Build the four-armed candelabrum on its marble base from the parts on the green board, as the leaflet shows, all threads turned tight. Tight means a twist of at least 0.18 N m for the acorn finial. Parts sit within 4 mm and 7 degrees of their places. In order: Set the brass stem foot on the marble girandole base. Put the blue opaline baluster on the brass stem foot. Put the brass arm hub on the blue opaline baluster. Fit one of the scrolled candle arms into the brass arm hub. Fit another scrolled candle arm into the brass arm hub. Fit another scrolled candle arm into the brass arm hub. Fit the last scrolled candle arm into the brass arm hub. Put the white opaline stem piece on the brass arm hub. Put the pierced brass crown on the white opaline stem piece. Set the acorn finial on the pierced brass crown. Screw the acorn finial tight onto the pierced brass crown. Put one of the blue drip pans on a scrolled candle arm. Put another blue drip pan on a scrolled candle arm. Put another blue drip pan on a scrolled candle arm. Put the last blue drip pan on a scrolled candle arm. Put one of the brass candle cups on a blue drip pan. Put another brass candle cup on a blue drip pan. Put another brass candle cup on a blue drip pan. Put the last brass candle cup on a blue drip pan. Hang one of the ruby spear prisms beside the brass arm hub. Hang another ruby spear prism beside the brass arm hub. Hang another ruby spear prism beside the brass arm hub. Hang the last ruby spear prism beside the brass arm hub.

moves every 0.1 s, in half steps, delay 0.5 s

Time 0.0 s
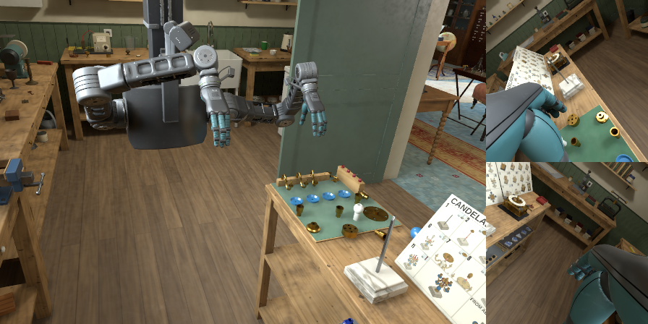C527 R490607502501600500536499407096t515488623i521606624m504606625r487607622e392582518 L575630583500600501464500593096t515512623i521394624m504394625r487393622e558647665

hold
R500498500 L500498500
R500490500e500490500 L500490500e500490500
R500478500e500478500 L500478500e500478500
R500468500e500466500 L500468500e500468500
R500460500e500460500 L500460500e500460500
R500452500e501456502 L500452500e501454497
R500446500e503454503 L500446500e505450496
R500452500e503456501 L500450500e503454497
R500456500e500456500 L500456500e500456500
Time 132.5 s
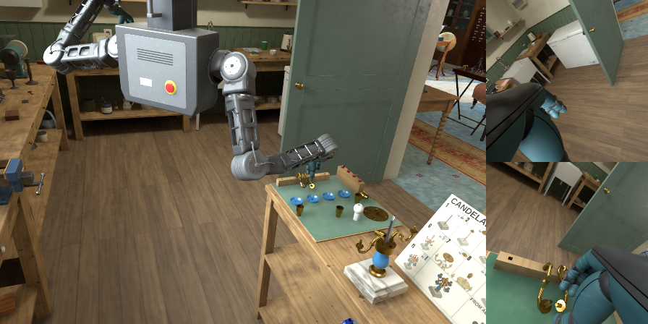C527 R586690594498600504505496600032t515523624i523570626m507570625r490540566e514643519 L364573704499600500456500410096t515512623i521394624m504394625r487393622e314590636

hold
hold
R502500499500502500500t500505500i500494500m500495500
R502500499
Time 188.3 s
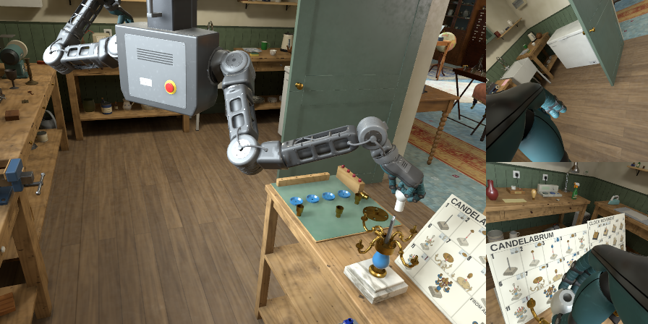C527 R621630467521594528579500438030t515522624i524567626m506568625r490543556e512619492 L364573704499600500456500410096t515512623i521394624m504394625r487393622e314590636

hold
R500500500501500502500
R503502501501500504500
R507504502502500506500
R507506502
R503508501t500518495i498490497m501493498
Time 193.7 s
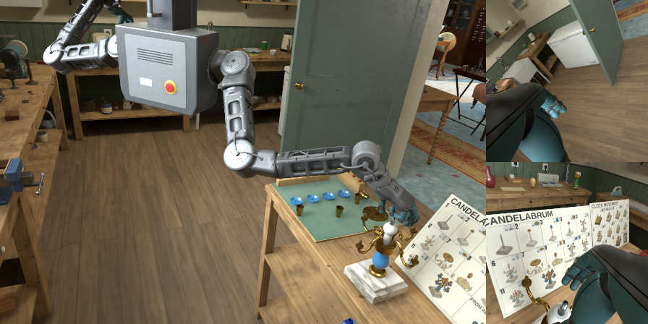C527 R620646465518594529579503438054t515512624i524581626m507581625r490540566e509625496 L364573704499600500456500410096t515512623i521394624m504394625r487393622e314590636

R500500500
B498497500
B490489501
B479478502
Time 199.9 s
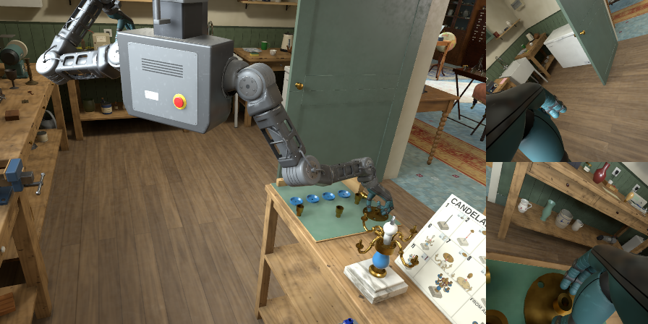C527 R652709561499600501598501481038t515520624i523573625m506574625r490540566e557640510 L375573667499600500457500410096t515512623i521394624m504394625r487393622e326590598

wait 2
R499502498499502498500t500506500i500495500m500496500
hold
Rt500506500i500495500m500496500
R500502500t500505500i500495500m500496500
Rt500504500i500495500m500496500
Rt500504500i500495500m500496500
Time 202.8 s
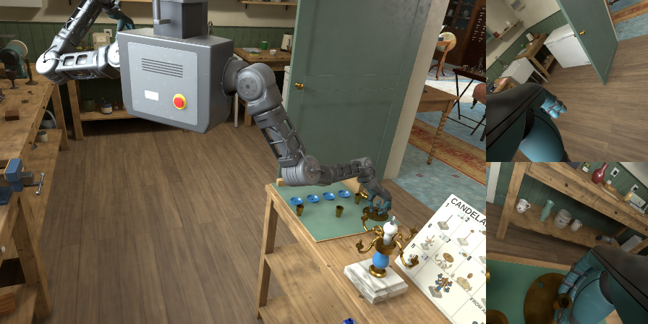C527 R652709561500600501598501480016t515530624i523562625m506560625r490541558e557641511 L375573667499600500457500410096t515512623i521394624m504394625r487393622e326590598

R472416418500498500500i499491497e474480411
R472416417
R471418415501498502500
R471418415
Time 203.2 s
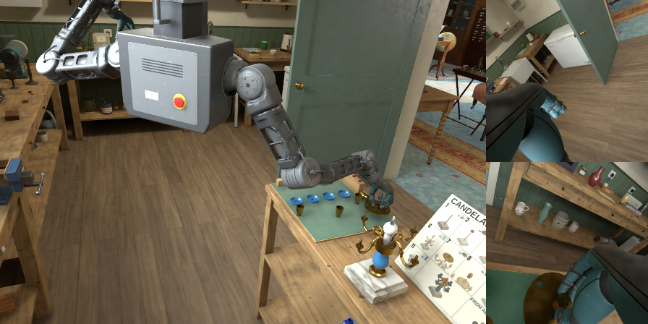C527 R651698557500600501598500480015t515531624i524562625m506560625r490542556e556640506 L375573667499600500457500410096t515512623i521394624m504394625r487393622e326590598

R471418415500498500500
R471418415498498501500
R471418415498498501500
R473418414500498500500e463474450
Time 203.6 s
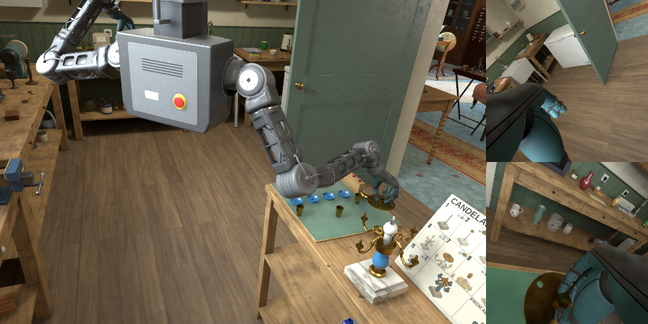C527 R645680540500600501598500481015t515531624i524562625m506560625r490543556e550637488 L375573667499600500457500410096t515512623i521394624m504394625r487393622e326590598

R472418412e463474454
R472420412501498502500e463476461
R470424413e461478466
R467434405498498501500
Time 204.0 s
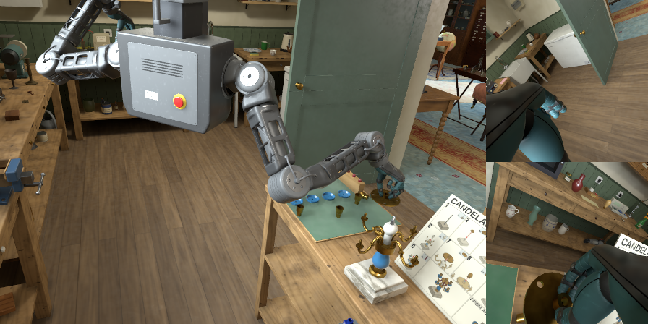C527 R639664522500600501599500483015t515531624i524562625m506560625r490543556e542633475 L375573667499600500457500410096t515512623i521394624m504394625r487393622e326590598

R466446397
R464466392500498500500
R463480390
R465496393500498500500
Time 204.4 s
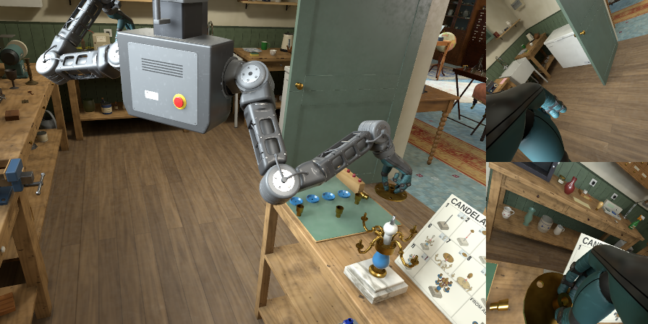C527 R633647504500600502599500484015t515531624i524562625m506560625r490543556e534628466 L375573667499600500457500410096t515512623i521394624m504394625r487393622e326590598

R469508405e446488489
R479522435i498491497m500494498
R489530468
R497522493
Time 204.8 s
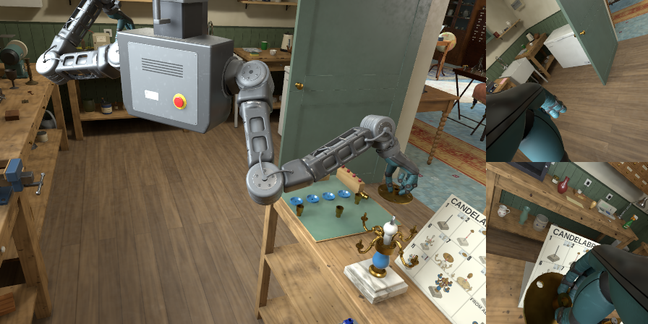C527 R626638482500600501599500486015t515531624i524562625m506560625r490543556e523625460 L375573667499600500457500410096t515512623i521394624m504394625r487393622e326590598

R499508498
hold
hold
R503498501496502500500
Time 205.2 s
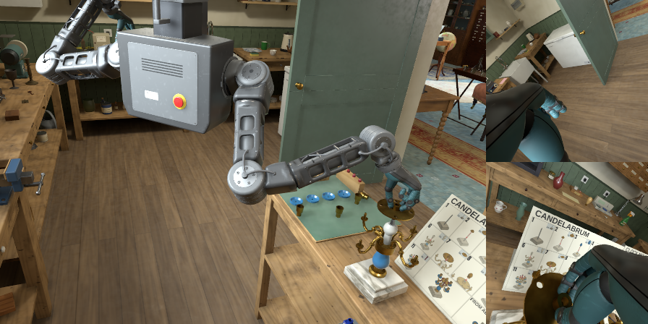C527 R620641465500600501599500486015t515531624i524562625m506560625r490543556e512623458 L375573666499600500457500410096t515512623i521394624m504394625r487393622e326590598

R504498500493502498500
R504498500493502498500
R503498501493502498500
hold
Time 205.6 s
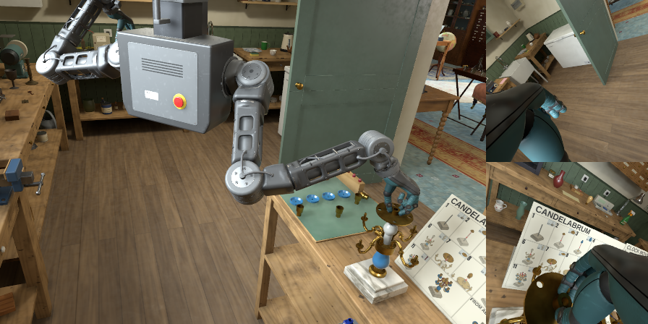C527 R620643465500600501599500486015t515531624i524562625m506560625r490543556e511624459 L375573667499600500457500410096t515512623i521394624m504394625r487393622e326590598

R502498499
hold
hold
R500498500
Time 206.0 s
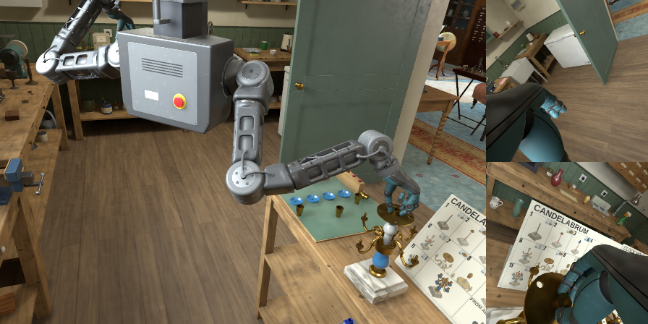C527 R620643465501600497599499485015t515531624i524562625m506560625r490543556e511624459 L375573667499600500457500410096t515512623i521394624m504394625r487393622e326590598

R500500500
R498502501497498499500
R498506501
R500508500
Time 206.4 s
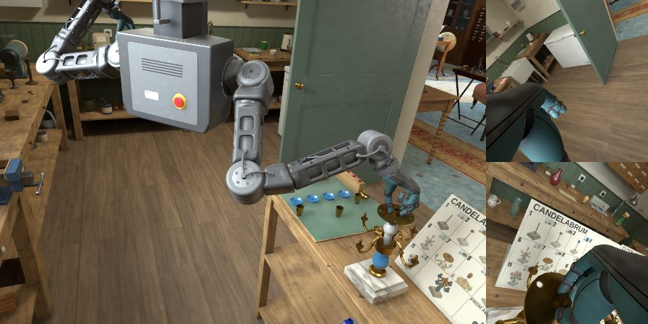C527 R620643465501600495599498485015t515531624i524562625m506560625r490543556e511624459 L375573667499600500457500410096t515512623i521394624m504394625r487393622e326590598

R502508499
R500508500
R500510500
R500510500
R502508499
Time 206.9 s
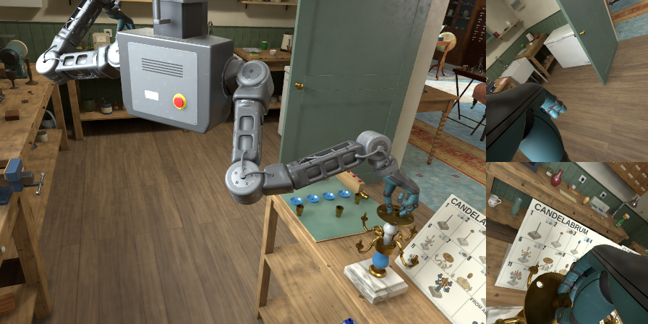C527 R620644465502600494599497486015t515531624i524562625m506560625r490543556e510624459 L375573667499600500457500410096t515512623i521394624m504394625r487393622e326590598

R500506500
R500508500
R500508500
R502508499t503515496i498490497m500494498
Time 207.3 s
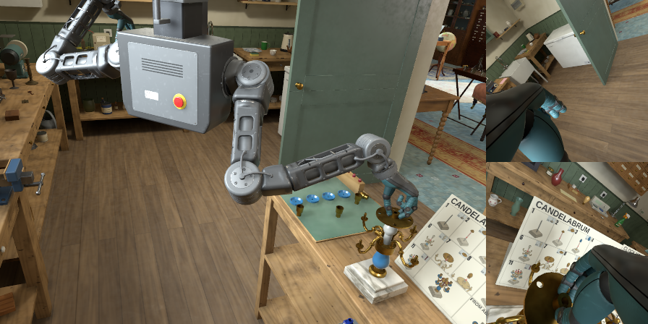C527 R620646465502600494599498486015t515531624i524562625m506560625r490543556e510625460 L375573667499600500457500410096t515512623i521394624m504394625r487393622e326590598

R502508499
R500508500
R500508500
R500508500
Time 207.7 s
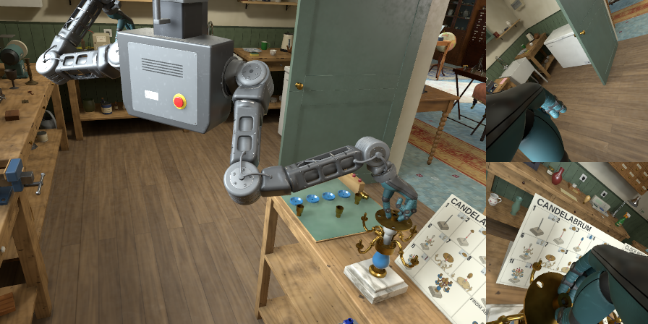C527 R620648465502600494599497485015t515531624i524562625m506560626r490543556e509625460 L375573667499600500457500410096t515512623i521394624m504394625r487393622e326590598

R502508499
hold
R500498500t501516495m500495498
hold
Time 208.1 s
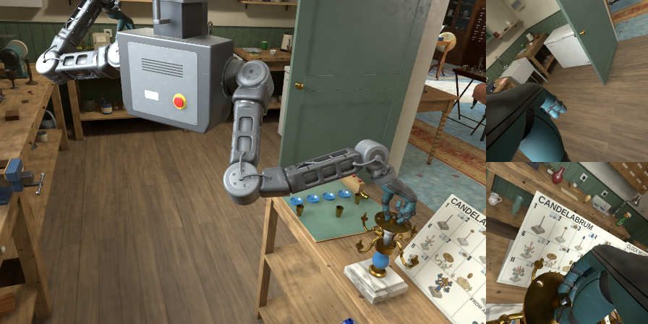C527 R620650465502600494599498486015t516531624i524562625m506560626r490543556e509626461 L375573667499600500457500410096t515512623i521394624m504394625r487393622e326590598

hold
hold
hold
hold
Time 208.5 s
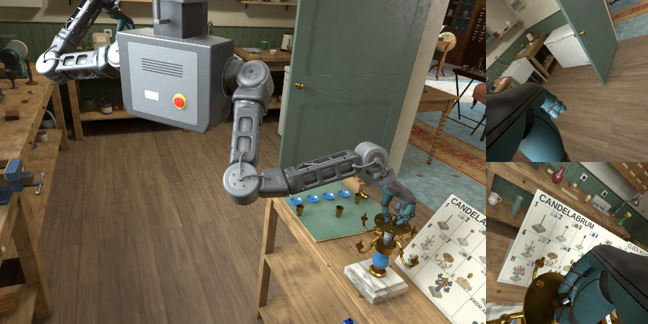C527 R620652465502600494599497486015t516531624i524562625m506559626r490543556e508626461 L375573667499600500457500410096t515512623i521394624m504394625r487393622e326590598

R500500500t501514495i498491497m500496498
Rt500507498i499496499m500498499
Rt500499500i500501500m500501500
Rt500497500i500503500m500503500
Rt500496500i500504500m500504500
Rt500489500i500511500m500514500r500499503
Rt500492500i500508500m500512500r500499505
Rt500495500m500507500r500499505
Ri500501500r500499506
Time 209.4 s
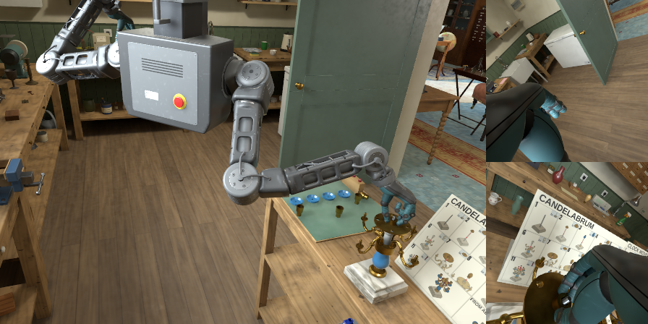C527 R620652465502600494599497485018t515529624i524563625m506561626r490543556e508626461 L375573667499600500457500410096t515512623i521394624m504394625r487393622e326590598

Rr500499505
hold
hold
R501500502t500501500
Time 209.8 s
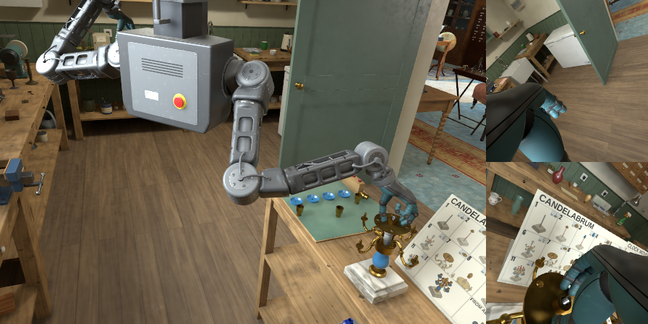C527 R620652465502600494599497486038t515520624i524573625m506573626r490541560e508626461 L375573667499600500457500410096t515512623i521394624m504394625r487393622e326590598

R500482506
R503458514500498500500
R511456545499492503500
R520478589497486503500
R526496621495484504500
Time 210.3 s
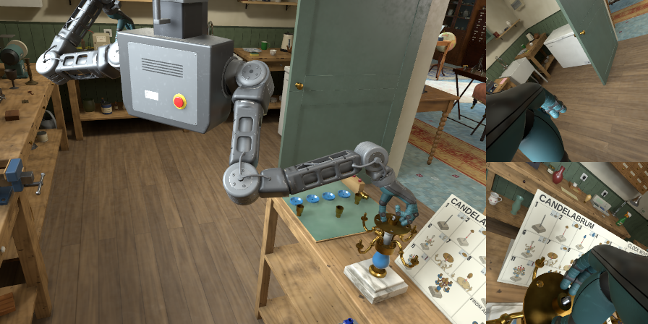C527 R620652465502600494599497486038t515520624i524573625m506573626r490540566e508626461 L375573667499600500457500410096t515512623i521394624m504394625r487393622e326590598

R529502628495482504500
R528510627495482504500
R527520625497482503500e572502515
R526532623497482503500e572502519
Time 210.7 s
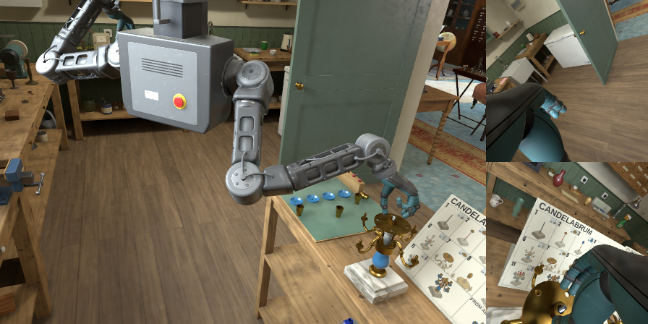C527 R621645469501600494599498488038t515520624i524573625m506573626r490540566e512625460 L375573666499600500457500410096t515512623i521394624m504394625r487393622e326590598

R527542618495482504500e570504526
R526552616497482503500e566506532
R524560615496480501500
R525562613496480501500
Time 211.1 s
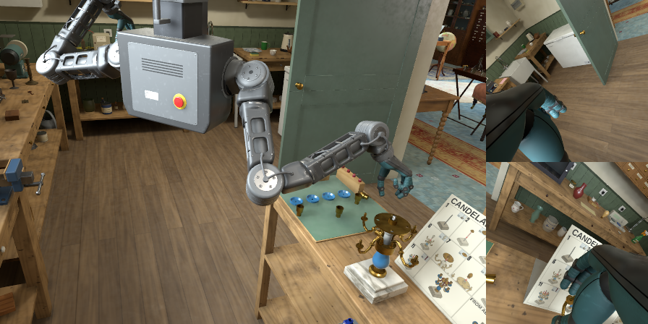C527 R627646494499600491600501500038t515520624i524573625m506573626r490540566e525626462 L375573666499600500457499410096t515512623i521394624m504394625r487393622e326590598

R524562611494482502500
R524562611496482501500
R524562611496482501500
R525562613496482501500
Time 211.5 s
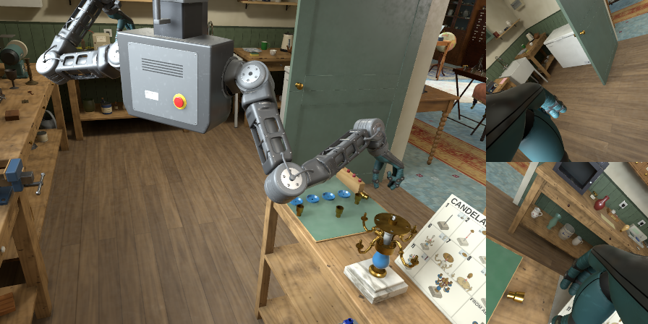C527 R632654519498599487599503513038t515521624i524573625m506573626r490540566e540627467 L375573667499600500457500410096t515512623i521394624m504394625r487393622e326590598

R525562613496482501500
R524562611496482501500
R524562611496482500500
R525560608496482500500
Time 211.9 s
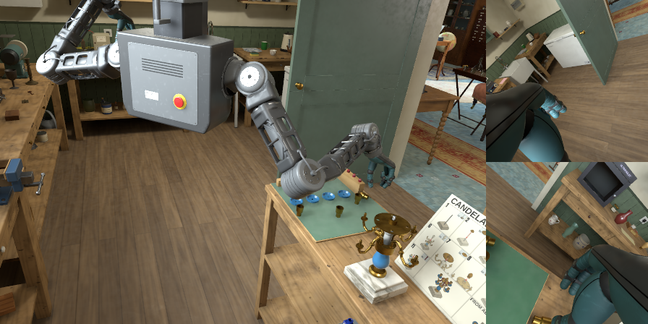C527 R637667543498599483596506526038t515521624i524573625m506573626r490540566e553628478 L375573667499600500457499410096t515512623i521394624m504394625r487393622e326590598

R522558605498482501500
R519548587498486501500
R512534564497490499500
R506520536499492498500
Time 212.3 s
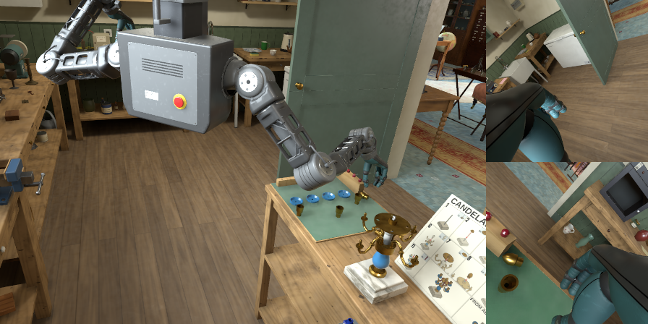C527 R642680566499598479592509538038t515521624i524573625m506573626r490540566e565630494 L375573667499600500457499410096t515512623i521394624m504394625r487393622e326590598

R501510514
hold
hold
R499522503503500501500
